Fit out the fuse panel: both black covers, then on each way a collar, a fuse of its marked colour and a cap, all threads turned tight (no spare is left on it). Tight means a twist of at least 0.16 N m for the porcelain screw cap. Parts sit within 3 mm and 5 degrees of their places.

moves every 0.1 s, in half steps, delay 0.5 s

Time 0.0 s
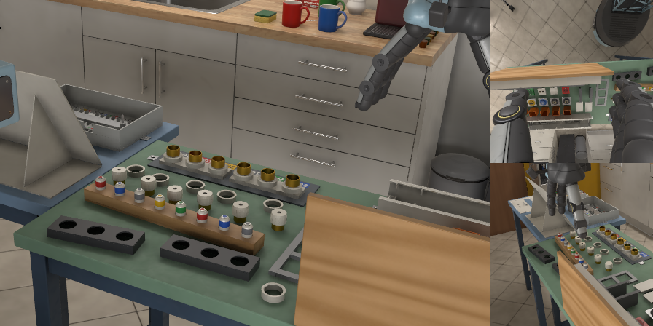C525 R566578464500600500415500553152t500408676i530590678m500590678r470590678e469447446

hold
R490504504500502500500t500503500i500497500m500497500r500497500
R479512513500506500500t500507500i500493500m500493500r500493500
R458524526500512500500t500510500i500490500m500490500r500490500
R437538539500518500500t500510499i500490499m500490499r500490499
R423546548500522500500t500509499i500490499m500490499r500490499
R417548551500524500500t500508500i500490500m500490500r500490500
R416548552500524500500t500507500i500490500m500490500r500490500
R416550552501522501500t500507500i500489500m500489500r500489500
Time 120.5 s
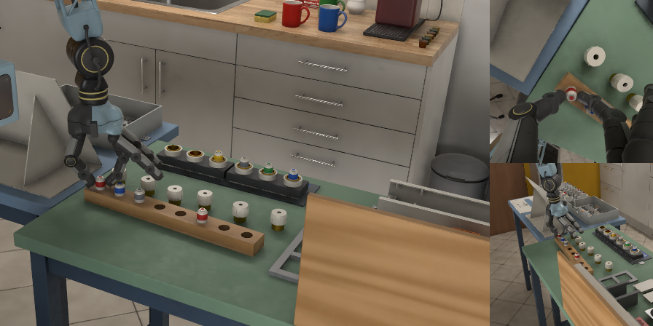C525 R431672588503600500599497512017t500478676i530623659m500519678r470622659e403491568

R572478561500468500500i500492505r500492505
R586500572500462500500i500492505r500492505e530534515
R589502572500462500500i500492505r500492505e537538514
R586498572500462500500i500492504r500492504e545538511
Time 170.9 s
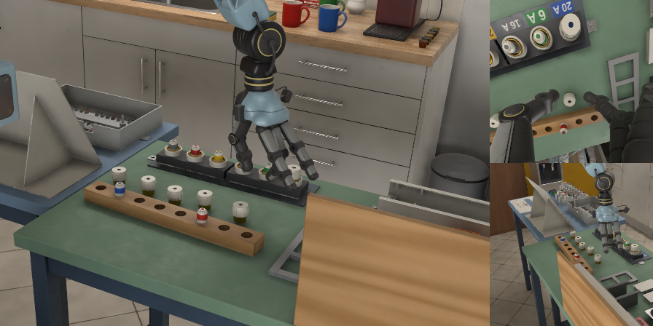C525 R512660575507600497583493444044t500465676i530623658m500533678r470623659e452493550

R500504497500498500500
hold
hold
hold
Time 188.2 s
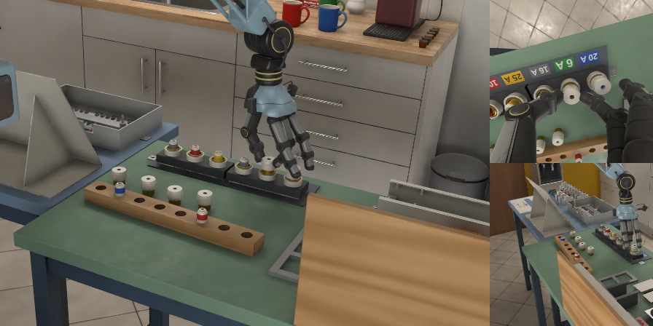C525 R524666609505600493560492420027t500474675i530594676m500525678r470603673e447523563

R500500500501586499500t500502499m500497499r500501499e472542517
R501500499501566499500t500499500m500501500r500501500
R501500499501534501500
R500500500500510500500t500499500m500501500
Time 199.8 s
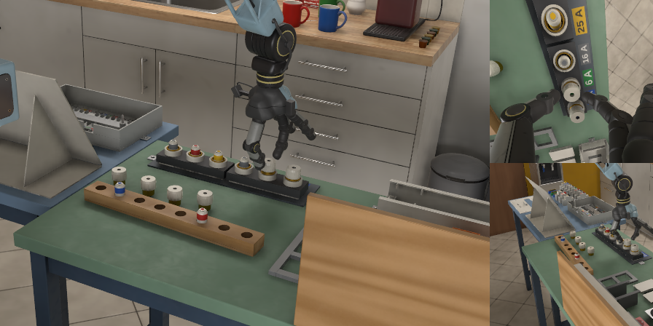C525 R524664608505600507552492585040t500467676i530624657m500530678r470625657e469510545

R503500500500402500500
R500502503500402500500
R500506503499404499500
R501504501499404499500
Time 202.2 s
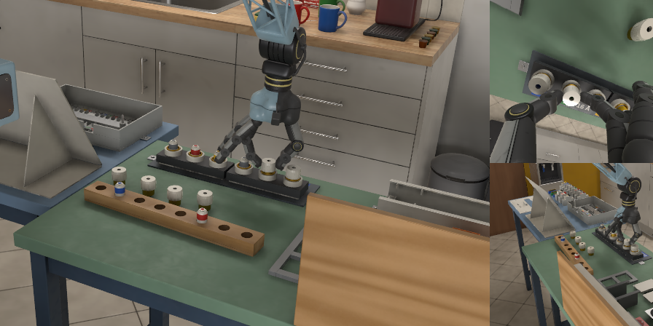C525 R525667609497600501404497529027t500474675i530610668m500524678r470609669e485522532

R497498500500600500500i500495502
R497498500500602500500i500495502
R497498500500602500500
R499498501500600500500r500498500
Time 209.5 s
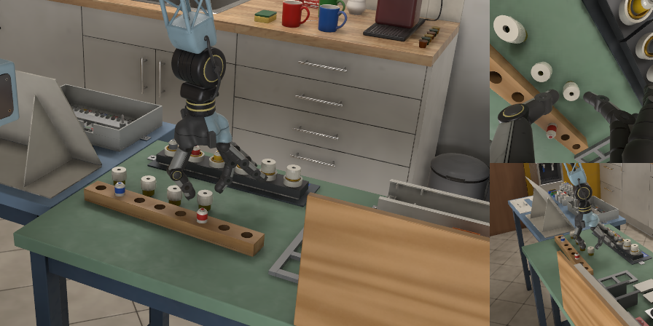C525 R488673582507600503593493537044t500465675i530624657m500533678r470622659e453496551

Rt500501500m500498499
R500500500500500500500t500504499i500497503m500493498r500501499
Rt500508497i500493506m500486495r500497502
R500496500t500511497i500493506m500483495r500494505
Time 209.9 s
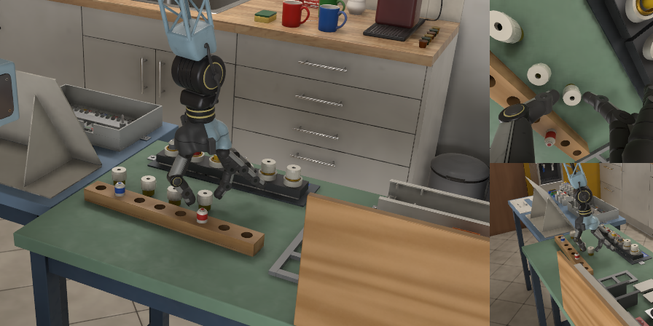C525 R488676582507600503593492537034t500470675i530624657m500527678r470621660e454498552

R500480500i500492506m500485495r500493506
R501458501500498500500t500511497i500492506m500485495r500495504
R507432510500490500500i500492506r500495503
R516414524500478500500i500492505r500496503
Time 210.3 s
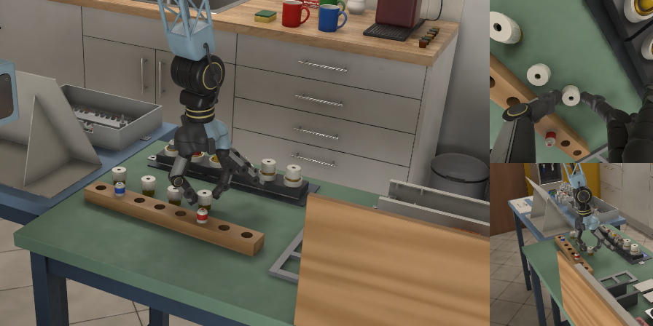C525 R488676582507600503593492537029t500472675i530622659m500524677r470619662e453498552

R533420549500456500500i500492505
R548442571500436500500i500492505
R559470585499422501500i500492505r500501499
R562490591499418501500
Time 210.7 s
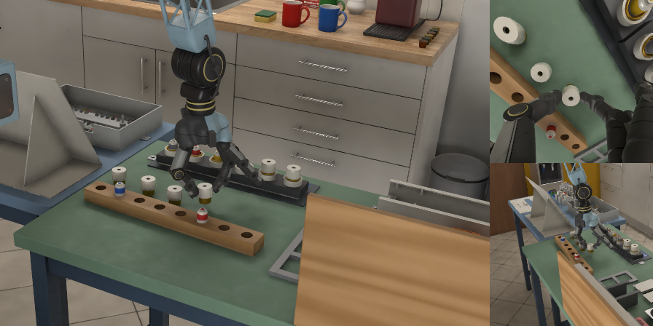C525 R489666583507600503591492541027t500472675i530611668m500523677r470609670e452492550

R562498591500418500500
R556502585503424500500
R543508562503444500500
R527516538501466499500
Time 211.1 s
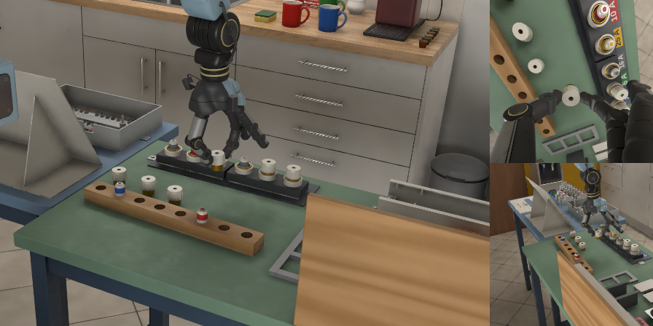C525 R498655596505600506567492574027t500472675i530603673m500523677r470608671e457487544

R512514520501482499500
R502510510
R500504503501498501500
hold
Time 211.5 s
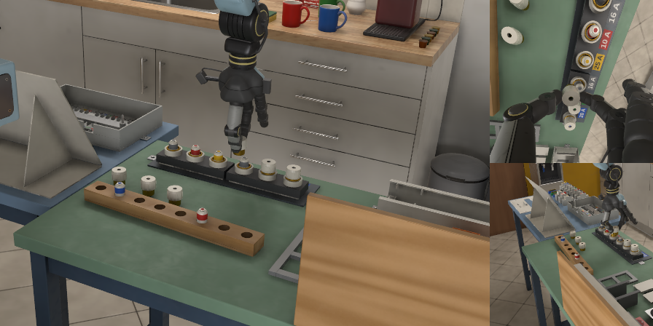C525 R509656613501600507521493598027t500472675i530599675m500523677r470603673e470501540

R500500500501500499500
hold
hold
hold
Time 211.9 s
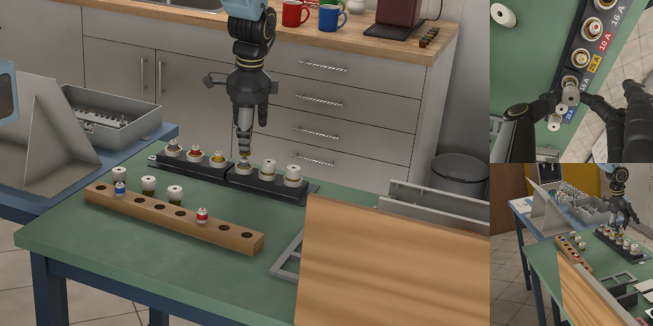C525 R511658616500600508512492599027t500472675i530599675m500523677r470603673e471505541

hold
R501502501497500503500
R501506501493500507500
R503510503493500507500
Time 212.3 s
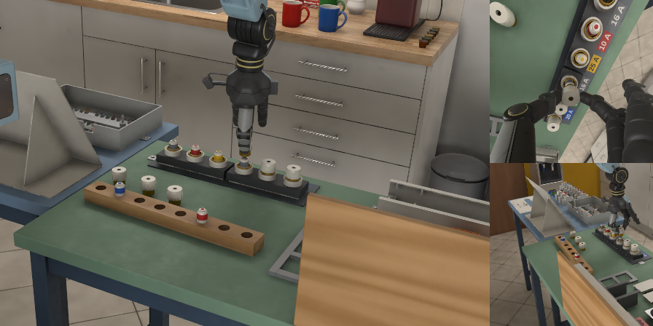C525 R511658616501600508512492599027t500472675i530599675m500523677r470603673e471505541

R503512503496500504500
R499510501
R499510501
R500510500
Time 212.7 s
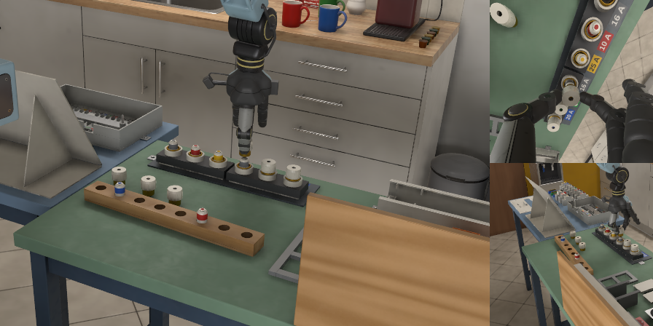C525 R511659616499600506512494599027t500472675i530599675m500523677r470603673e472507541

R500512500
R499510499
R499512499
R500512500
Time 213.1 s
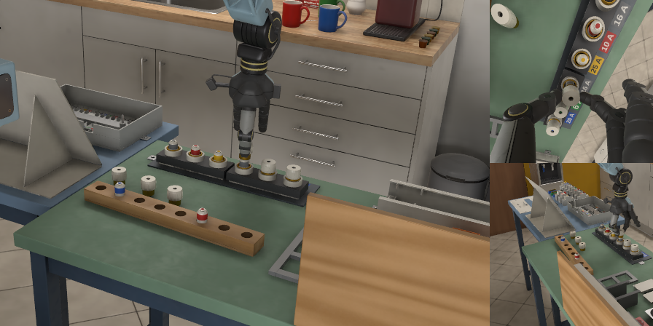C525 R511661616497600504512497599027t500472675i530599675m500523677r470603673e473511542

R500512500
R500510500
R500508500
R500510500
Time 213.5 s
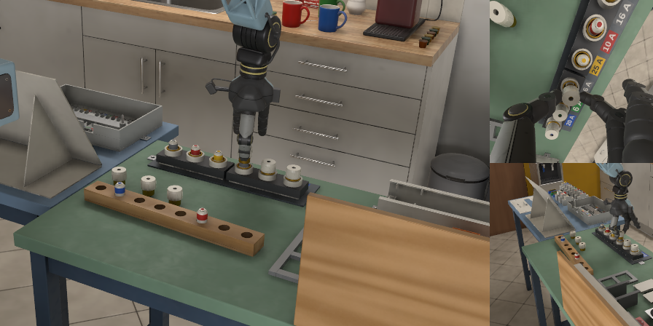C525 R511663616497600504512497599027t500472675i530599675m500523677r470603673e473512542

R501510501
R500500500
hold
hold
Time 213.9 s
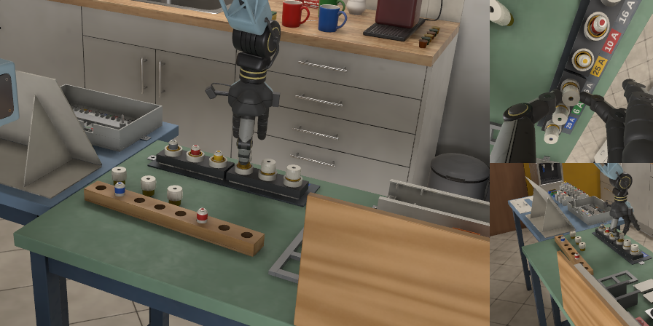C525 R511666616497600504512497599027t500472675i530599675m500523677r470603673e473514542

hold
hold
hold
R501500501500506500500
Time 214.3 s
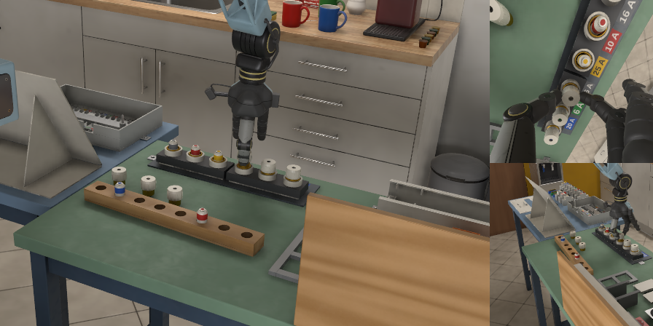C525 R511666616497600504512497599027t500472675i530599675m500523677r470603673e473514543

R500500500500534500500t500511497i500499500m500486496
R500500500500564500500
R500500500500578500500
R500500500500576500500i500498501
R500496500500550500500
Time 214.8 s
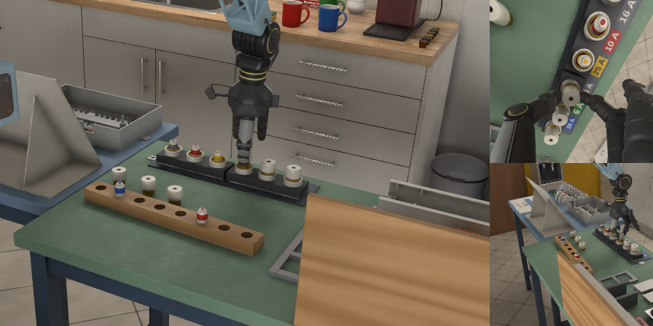C525 R511666616497600504514497599027t500472675i530599675m500523677r470603673e473514543

R500492500
hold
R501494501
hold
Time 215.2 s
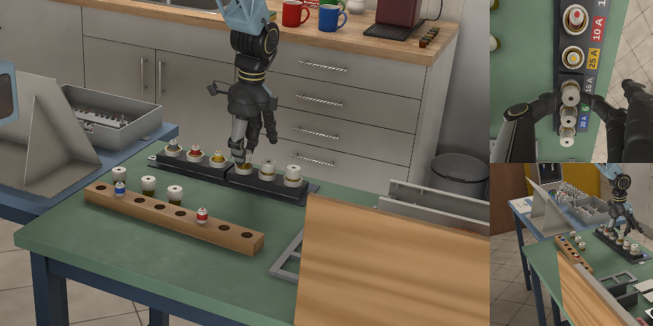C525 R511666616499600505560497580027t500472675i530598675m500523677r470603673e467512547

hold
R500496500500526500500
R500496500500554500500
R500496500500578500500
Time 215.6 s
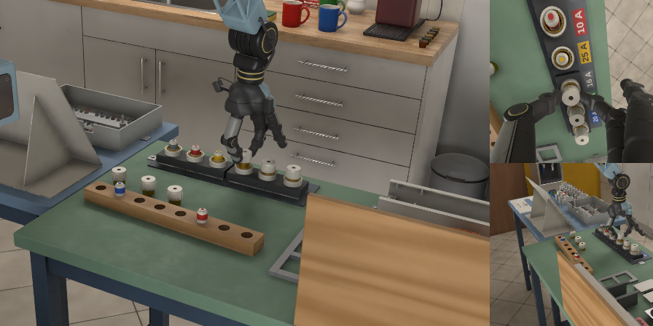C525 R511666616500600505566497575028t500472676i530596676m500523678r470603673e466512548

R500496500500594500500
R500496500500600500500
R501496501500602500500
R501496501500600497500
R501496501500598497500
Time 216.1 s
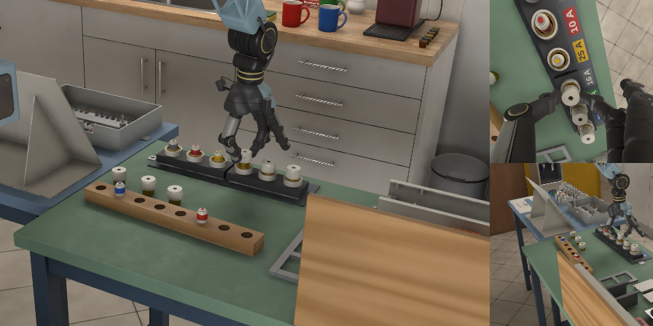C525 R511666616501600504583497556028t500472676i530596676m500523678r470603673e462511551

R501496501500598500500
R501496501501598501500
R504496501500598500500
R503498500500598500500t500512496i500499500
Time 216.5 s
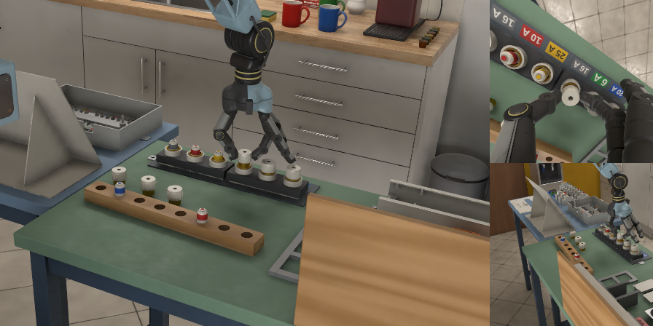C525 R511666616503600503599497486028t500472676i530596676m500523678r470604673e452512558

R504496501500598500500
R503496500501596499500
R504496499501592499500t500509497m500488496
R504496499500582500500t500503499m500495499r500502499
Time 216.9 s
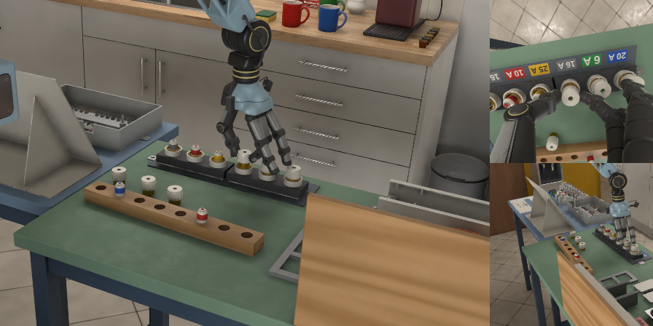C525 R511666615504600500566497425028t500472676i530596676m500523678r470604673e443516564

R504496499500568500500t500499500m500499500r500501500
R504496499500542500500m500500499
R501498499t500499500m500500499
Rt500498500m500500499r500499501
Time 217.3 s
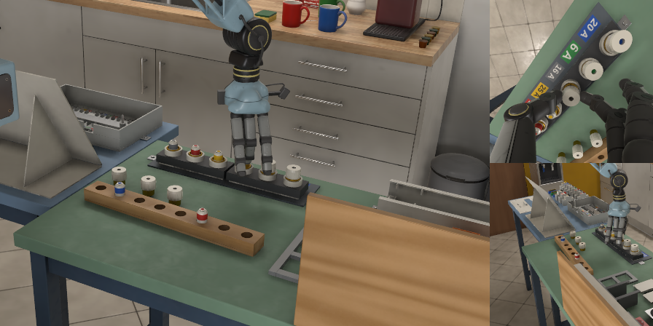C525 R511666616503600497494497400028t500473676i530594677m500524678r470603673e436521568

Rt500497500i500504498m500502500r500501499
Rt500495500m500504500r500502499
Rt500497500
R500500500500498500500i500511494r500509494
